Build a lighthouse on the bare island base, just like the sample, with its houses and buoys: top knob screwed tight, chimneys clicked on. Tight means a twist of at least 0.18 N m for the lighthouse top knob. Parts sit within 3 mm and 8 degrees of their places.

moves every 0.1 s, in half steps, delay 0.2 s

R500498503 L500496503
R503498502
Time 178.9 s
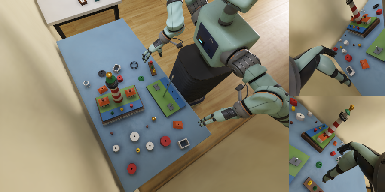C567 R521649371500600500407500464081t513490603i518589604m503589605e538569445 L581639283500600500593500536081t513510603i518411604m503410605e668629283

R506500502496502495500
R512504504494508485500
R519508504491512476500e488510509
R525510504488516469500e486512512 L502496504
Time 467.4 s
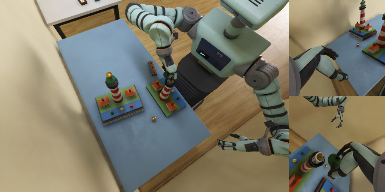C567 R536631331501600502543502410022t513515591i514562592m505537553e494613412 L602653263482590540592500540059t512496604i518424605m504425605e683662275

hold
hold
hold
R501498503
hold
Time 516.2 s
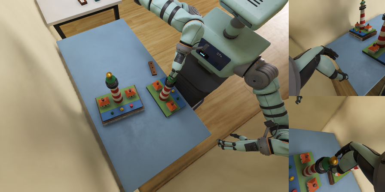C567 R543633334499600500468500405021t512516604i513562605m505536562e500595413 L602653264482590540592500540059t512496604i518424605m504425605e683662275

R499498502501408498500
R499498502500410500500
R502498501498414499500
R502498501501418498500t500506500i500495500e496552456
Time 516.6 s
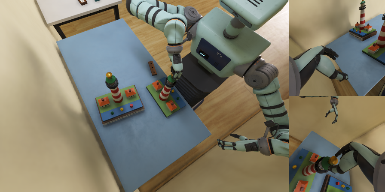C567 R543633334499600500529501404021t512516604i513562605m505536562e495607414 L602653264482590540592500540059t512496604i518424605m504425605e683662275

R501498503500420500500t500511500i500490500
R501498503500438500500t500512500i500489500
Rt500502499i500498499
R502498504500516500500t501507497i502492497m500500498
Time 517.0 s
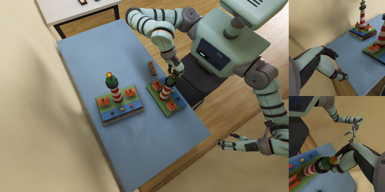C567 R543633334500600499584500445012t513522605i513557606m505536562e495618404 L602653264482590540592500540059t512496604i518424605m504425605e683662275

R502498504500556500500t501514495i503486495m500500497
R501496506500582500500t501517495i502484495
R501496506500596500500t503518495i502484495m500500497
R502496504500602500500m500500497
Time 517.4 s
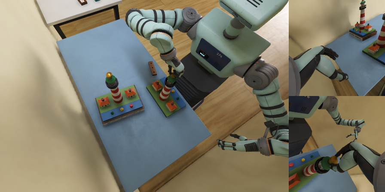C567 R543633333500600500575500434011t512523604i514556605m506536560e494616408 L602653264482590540592500540059t512496604i518424605m504425605e683662275

R501496503500606500500i502483495
R503496502497608501500m500500497
R503496502497608501500
R502496501499606502500
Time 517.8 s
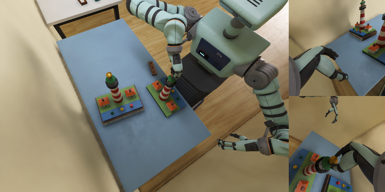C567 R543633334500600501510501400010t511523604i513556605m506536557e497602415 L602653264482590540592500540059t512496604i518424605m504425605e683662275

R502496501499604502500t505518495m500501498
R502496501499600502500
R502496501499596502500e581422442
R502496501499574502500t502509498i501492498
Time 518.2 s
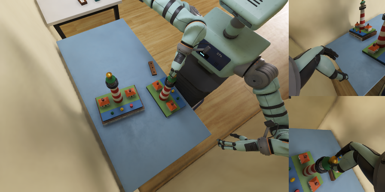C567 R543633334501600500435501424011t511523604i513555605m506537554e508582407 L602653264483590540592500540059t512496604i518424605m504425605e683662275

R501496498499536502500t499500500i500499500m500499501
Rt500499500i500501500
R499498502t501499500i500501500
R501498503500502500500t502499500i500502500
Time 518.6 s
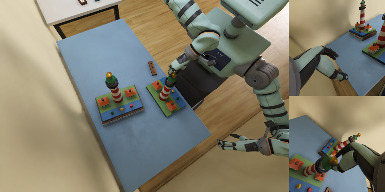C567 R543633334500600500406500466012t510522604i512556605m506537554e521569400 L603653264482590540592500540059t512496604i518424605m504425605e683662275

Rt502498500i500503500
Rt502495500i500505500m500500503
Rt502496500m500500505
Rm500500505
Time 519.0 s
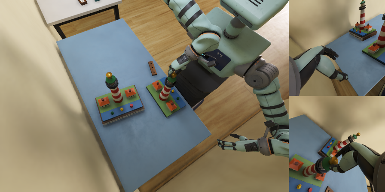C567 R543633334500600500406500467016t511519604i512559605m506536554e521569399 L602653264482590540592500540059t512496604i518424605m504425605e683662275

R501498503499482502500m500500505
R501498503500450500500
R499498504500428500500
R497498505500420500500
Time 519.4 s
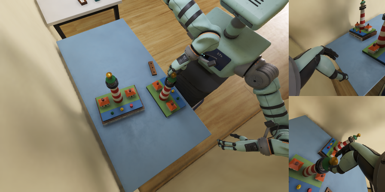C567 R543633333500600500408500462021t512516604i512562605m506536560e520570400 L602653264482590540592500540059t512496604i518424605m504425605e683662275

R498498503500416500500
R501498503498412499500e437594542
R501498503498408499500
R501498503500406500500
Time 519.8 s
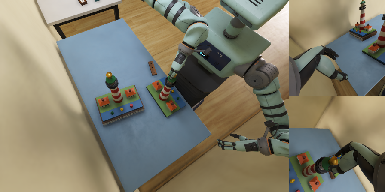C567 R543633334499600500445500417021t512516604i512562605m506536562e506585409 L602653264482590540592500540059t512496604i518424605m504425605e683662275

R501498503500408500500
R499498502499408497500
R499498502499410497500
R501498503500414500500e491560467
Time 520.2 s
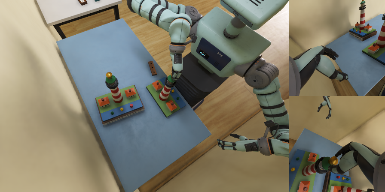C567 R543633334499600500520501402021t512516604i512562605m506536562e495606415 L602653264482590540592500540059t512496604i518424605m504425605e683662275

R501498503500416500500t500506500i500494500
R502498501501420498500t501512500i501489500
R502496501500440500500t501512500i501489500
Rt501503499i501496499
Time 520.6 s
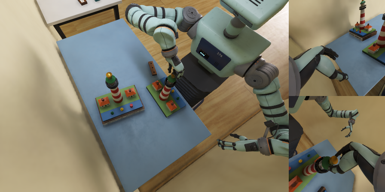C567 R543633334499600500571500429019t512517604i512561605m506536562e494615409 L602653264482590540592500540059t512496604i518424605m504425605e683662275

R501498506500516500500t500508497i502490497m500500498
R501498506500556500500t500516494i502484494m500500497
R501498506500584500500t501517494i503483494
R499496504500596500500t502519494i502481493m500500497
